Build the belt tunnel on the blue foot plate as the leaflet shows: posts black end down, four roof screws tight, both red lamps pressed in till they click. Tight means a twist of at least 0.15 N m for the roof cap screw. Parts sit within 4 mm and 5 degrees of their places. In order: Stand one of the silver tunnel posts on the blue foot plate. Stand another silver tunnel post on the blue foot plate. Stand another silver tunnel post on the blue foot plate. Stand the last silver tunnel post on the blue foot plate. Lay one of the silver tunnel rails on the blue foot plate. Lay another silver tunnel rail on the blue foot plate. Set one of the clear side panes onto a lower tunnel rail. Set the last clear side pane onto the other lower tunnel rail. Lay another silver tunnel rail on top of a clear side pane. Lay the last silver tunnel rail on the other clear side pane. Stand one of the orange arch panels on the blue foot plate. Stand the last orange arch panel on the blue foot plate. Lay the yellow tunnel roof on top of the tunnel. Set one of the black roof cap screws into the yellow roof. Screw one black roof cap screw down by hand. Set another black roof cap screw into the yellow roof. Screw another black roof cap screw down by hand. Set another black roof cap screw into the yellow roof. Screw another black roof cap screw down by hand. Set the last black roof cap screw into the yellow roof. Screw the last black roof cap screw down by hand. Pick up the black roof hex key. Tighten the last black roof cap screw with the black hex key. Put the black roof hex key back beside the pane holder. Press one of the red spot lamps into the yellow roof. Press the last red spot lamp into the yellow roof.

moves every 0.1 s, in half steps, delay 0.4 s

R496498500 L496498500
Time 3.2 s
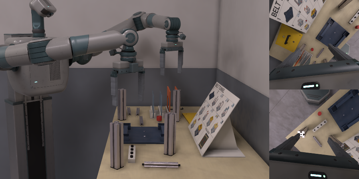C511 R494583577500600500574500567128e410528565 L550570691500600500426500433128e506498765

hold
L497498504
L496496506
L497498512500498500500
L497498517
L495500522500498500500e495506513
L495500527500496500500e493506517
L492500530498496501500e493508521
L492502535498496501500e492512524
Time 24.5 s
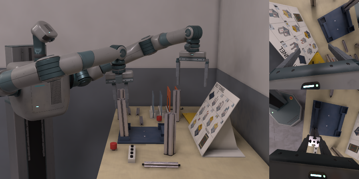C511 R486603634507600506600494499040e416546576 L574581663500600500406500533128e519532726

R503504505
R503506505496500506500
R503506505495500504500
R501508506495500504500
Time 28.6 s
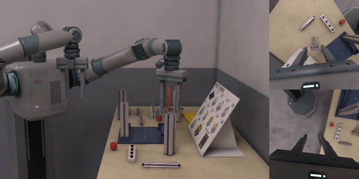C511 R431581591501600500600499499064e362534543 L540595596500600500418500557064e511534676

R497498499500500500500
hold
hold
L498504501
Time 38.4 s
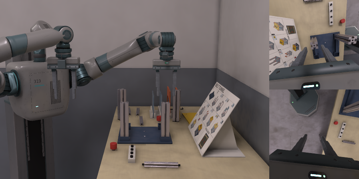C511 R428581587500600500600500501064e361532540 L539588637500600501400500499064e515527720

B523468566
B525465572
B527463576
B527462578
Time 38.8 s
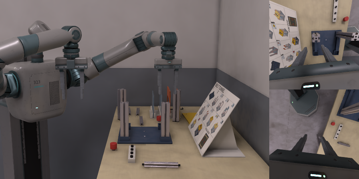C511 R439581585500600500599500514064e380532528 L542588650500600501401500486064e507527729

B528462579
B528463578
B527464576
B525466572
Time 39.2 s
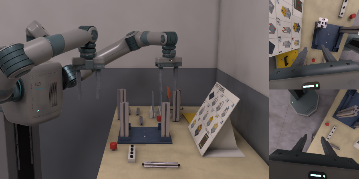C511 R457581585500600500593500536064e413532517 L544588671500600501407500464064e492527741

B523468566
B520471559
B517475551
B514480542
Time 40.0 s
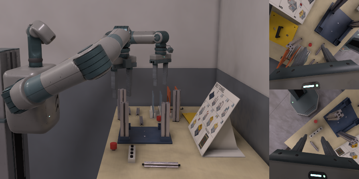C511 R489581595500600500572500569064e473532515 L535588708500600501428500431064e461527752

hold
hold
hold
hold
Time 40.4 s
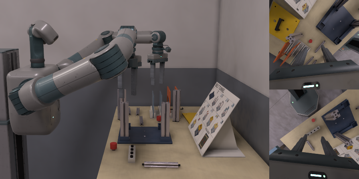C511 R493581598500600500568500573064e479532516 L533588713500600501432500427064e458527753

hold
hold
L508498503500510500500
L521498507500524500500
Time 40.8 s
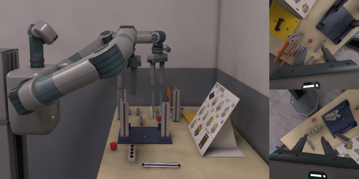C511 R493581598500600500568500573064e479532516 L533588713500600501432500427064e458527753

L546500518500550500500
L568500527500574500500
L585502534500592500500
L593504537499600498500
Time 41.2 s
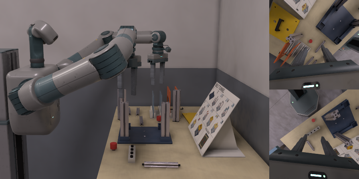C511 R493581598500600500568500573064e479532516 L534588713499600501428500430064e459527752

L596510538499602498500
L596518538499602498500
L582524532501588497500
L558528523501564497500e550532447
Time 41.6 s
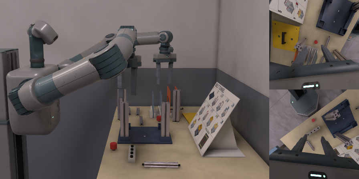C511 R493581598500600500568500573064e479532516 L547589719499600500405499470064e467532747

L533524513501538497500e530520466
L514514506
L504504503501508497500
hold
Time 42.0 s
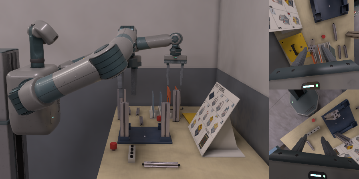C511 R493581598500600500568500573064e479532516 L561593724499600499402499521064e478539737

hold
hold
L496504497
L496514497
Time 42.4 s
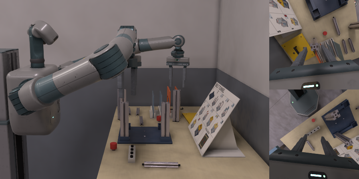C511 R493581598500600500568500573064e479532516 L563595725500600500404500529064e479540735

L497534499
L496550500503500501500
L496562500
L496562500
L496552500
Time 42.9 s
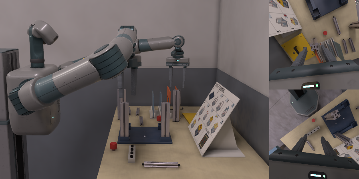C511 R493581598500600500568500573064e479532516 L563596725500600500404500529064e479541737

L497536499
L499518498
hold
hold
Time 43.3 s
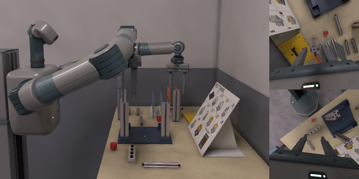C511 R493581598500600500568500573064e479532516 L563605725500600501404499529064e479545739

L496498497500502500460
L496498497500502500460
L497498499500500500460
L497498499500500500490
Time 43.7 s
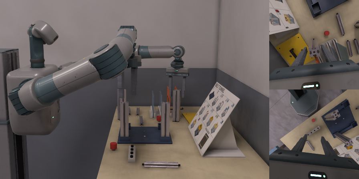C511 R493581598500600500568500573064e479532516 L563610726500600501404499529064e479547740

L497498499500500500490
L497498499500500500490
hold
hold
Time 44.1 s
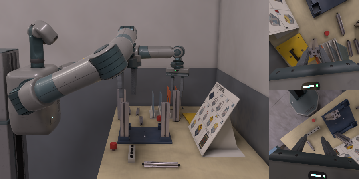C511 R493581598500600500568500573064e479532516 L563610725500600501404500529040e479547740

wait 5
L496498500
hold
hold
hold
L497486499e506492486
L496472497
L490450485500498500500
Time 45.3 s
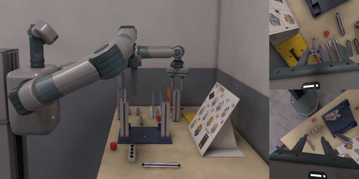C511 R493581598500600500568500573064e479532516 L563610726500600500404500529040e479547740

L481432465498494501500
L463424431496488502500
L448430401495482504500e490458489
L434442376495476507500e489456487
L428452364495474507500e493462486
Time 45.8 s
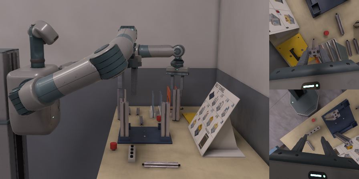C511 R493581598500600500568500573064e479532516 L562606725499600500404499529040e478544739

L425464358493472508500e498468481
L427474362493474508500e501474479
L436494382495478507500e507488481
L449514409496482506500e510498484
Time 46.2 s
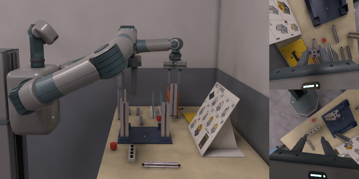C511 R493581598500600500568500573064e479532516 L556597712498600498402498520040e476539739

L469528444e511508490
L483532473e511514495
L493522490e507512497
Le507510497
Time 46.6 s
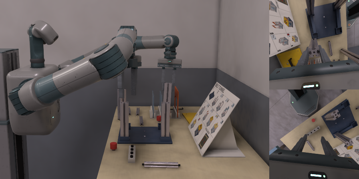C511 R493581598500600500568500573064e479532516 L544594688494600494400494505040e475534737

hold
hold
hold
hold
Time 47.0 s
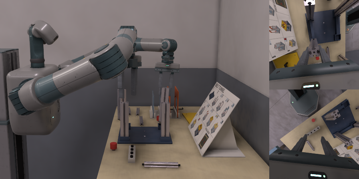C511 R493581598500600500568500573064e479532516 L541599683493600493400493501040e476535737

L496500500499500503500
L496504500
L496506500
L497506499
L497504499
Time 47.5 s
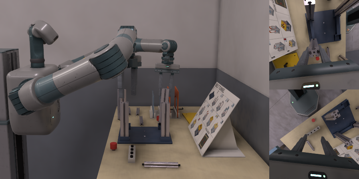C511 R493581598500600500568500573064e479532516 L541599683493599493400493501040e476535737

hold
L501498502
L502498504
L503498505502500499500
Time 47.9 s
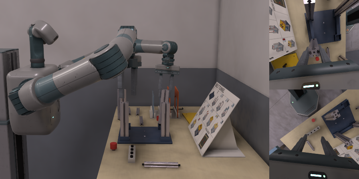C511 R493581598500600500568500573064e479532516 L541601683492599493400492501040e476537737

hold
L498500501505500496500
L494502496505500496500
L493504495506500495500
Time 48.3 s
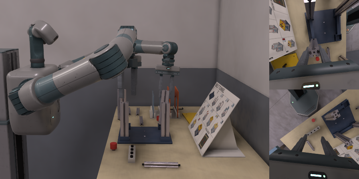C511 R493581598500600500568500573064e479532516 L541602684492599493400492501040e477537737

L492504493506500495500
L492504493506500495500e501492493
L492504493506500495500e499492494
L492504493e500496496
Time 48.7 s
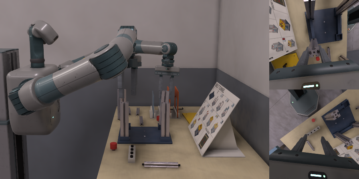C511 R493581598500600500568500573064e479532516 L541603683494600495400494501040e476537738

L492506493505500496500e502498495
L491506495505500496500e503498496
L490506494505500496500e503500496
L491506495e503502496
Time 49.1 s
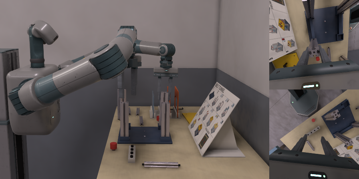C511 R493581598500600500568500573064e479532516 L540605682496600498400496501040e476536738

L493508495504500498500e505504496
Le505504496
L496500497
L496498497500500500500
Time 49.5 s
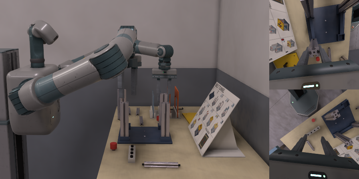C511 R493581598500600500568500573064e479532516 L539607681499600500400499501040e475535738

hold
hold
L497494499
hold
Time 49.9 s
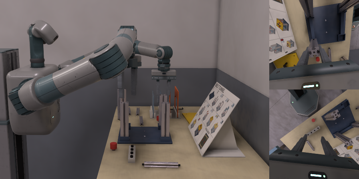C511 R493581598500600500568500573064e479532516 L539607681499600501400499501040e476535738

hold
hold
L497498499500500500524
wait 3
L498496501
L497486499
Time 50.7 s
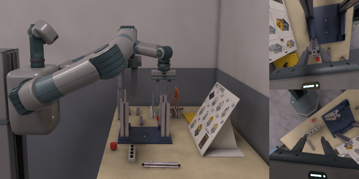C511 R493581598500600500568500573064e479532516 L539607681499600501400499501058e476535738

L497466499
L497440499
L495422503
L485418510500496500500e483464497
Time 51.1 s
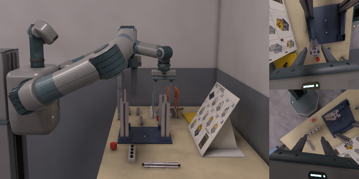C511 R493581598500600500568500573064e479532516 L539607681499600501400499501064e476535738

L466430525500490500500
L438446552500482500500
L412462576500476500500
L393474591500470500500e411496596
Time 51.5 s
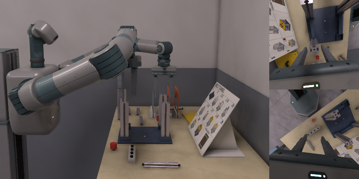C511 R493581598500600500568500573064e479532516 L538598681499600501400499501064e474531737

L385484598500468500500e400504601
L380492600500466500500e394514602
L379496603501466502500e392526599
L379500603501466502500e389538596
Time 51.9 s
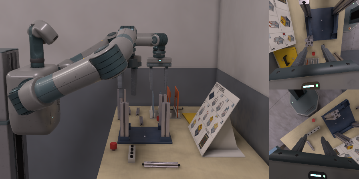C511 R493581598500600500568500573064e479532516 L528590690500600501400500491064e463528749

L379502603499466503500e388548590
L378506601499466503500e385560584
L384512596499466503500e390568575
L395520586501470502500
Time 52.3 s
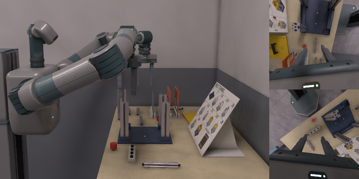C511 R493581598500600500568500573064e479532516 L509588707501600500404501472064e444531766

L416524569501476502500
L441526548501484502500
L467524527
L483516510
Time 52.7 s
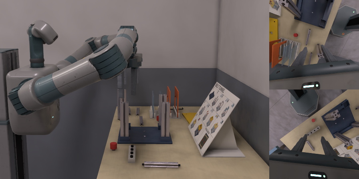C511 R493581598500600500568500573064e479533516 L490590723501600499411500454064e425542779

hold
hold
hold
L497504499
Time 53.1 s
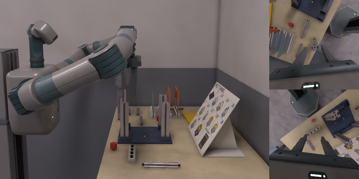C511 R493581598500600500568500573064e479533516 L481594732501600499416500446064e418550784

L497514499
L496534500503498501500
L496550500
L495562498
L496564497
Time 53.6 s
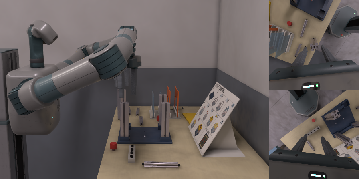C511 R493581598500600500568500573064e479532516 L481595732500600500416500446064e417551784

L496552497
L497536499
L497518499
L499508498
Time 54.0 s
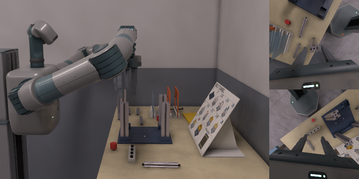C511 R493581598500600500568500573064e479532516 L480604732499600501416500445064e417555785

hold
L498498496500500500460
L496498497500500500460
L497498499500500500460
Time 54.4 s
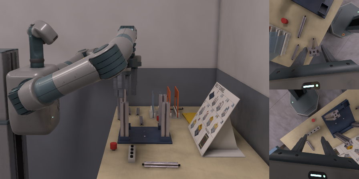C511 R493581598500600500568500573064e479532516 L480610732499600501416500445064e416557786

L497498499500500500490
L497498499500500500490
L496498497500500500490
hold
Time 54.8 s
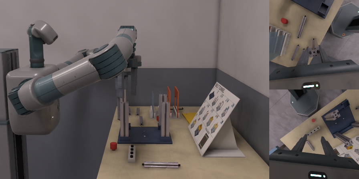C511 R493581598500600500568500573064e479532516 L480610732499600501416500445040e416557786

hold
hold
L499498498
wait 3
L496484497e501488497
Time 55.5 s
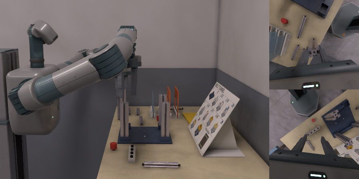C511 R493581598500600500568500573064e479532516 L480610732500600501416500445040e416557786

L497470495e503482496
L500448482499506498500e513466489
L504434462498512496500
L508428425497526495500
L511434390496538495500
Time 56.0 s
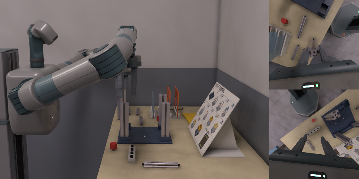C511 R493581598500600500568500573064e479533516 L480610732499600501416500445040e416556785

L515444362495548494500e576416450
L517454345494552492500e584414439
L518466340495554489500e587418431
L516476344495552489500e588428429
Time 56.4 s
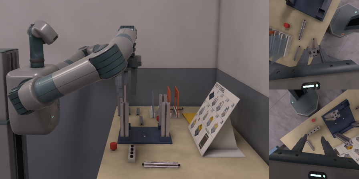C511 R493581598500600500568500573064e479532516 L481600725501600499412500453040e422547782

L513496365496546491500e581448434
L509516394497536493500e568468447
L505530436498522496500e547490468
L500532469e527504487
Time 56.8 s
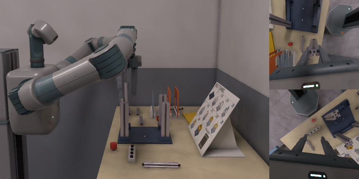C511 R493581598500600500568500573064e479532516 L485594700505600496402504480040e436534771

L497522490e513510498
Le505508502
hold
hold
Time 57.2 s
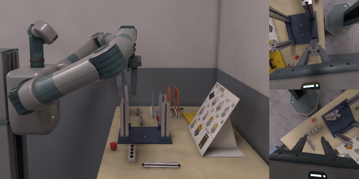C511 R493581598500600500568500573064e479532516 L486597684507600494400507499040e445530765

hold
L499494498499502498500
L499496498
L499498498
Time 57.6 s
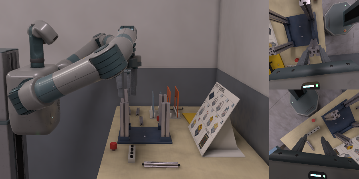C511 R493581598500600500568500573064e479532516 L486599684507600493400507500040e445531765

L497502499497500499500
L497502499
L497502499
L496500500
L493500503
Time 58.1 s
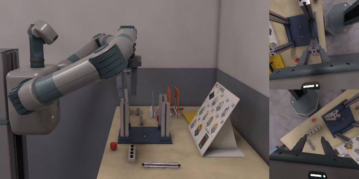C511 R493581598500600500568500573064e479532516 L486600684507599493400507501040e445531765

L493498503
L493498503502500499500
L496500500503500501500
L500502496504500505500
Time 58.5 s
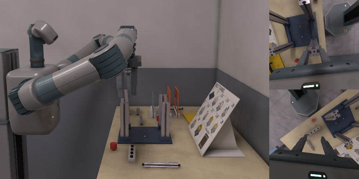C511 R493581598500600500568500573064e479532516 L486601684507599492400507501040e445532766

L503504492505500506500
L503504492507500505500
L503506492507500505500
L503504492
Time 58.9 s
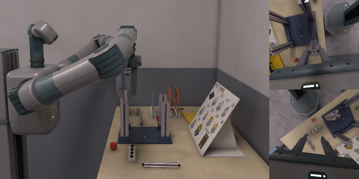C511 R493581598500600500568500573064e479532516 L486601684508599492400508501040e445533766

L504504494504500505500
L504504494504500505500
L503506492504500505500e521490479
L503508492504500505500e521490479
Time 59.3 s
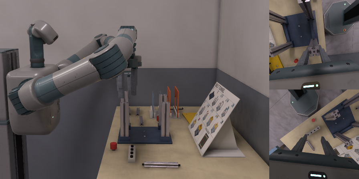C511 R493581598500600500568500573064e479532516 L487603683505600495400505501040e448531763

L501508493504500505500
L502508495
L500506496
L500502496501500502500
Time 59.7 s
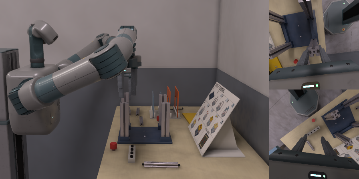C511 R493581598500600500568500573064e479532516 L488605682502600497400502501040e451530760

hold
hold
L497498499
hold
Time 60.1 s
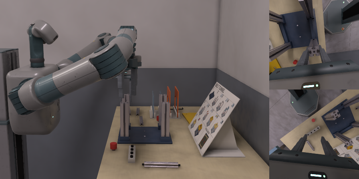C511 R493581598500600500568500573064e479532516 L488607682500600499400500501040e453530759

L497494499500500500500
hold
hold
hold
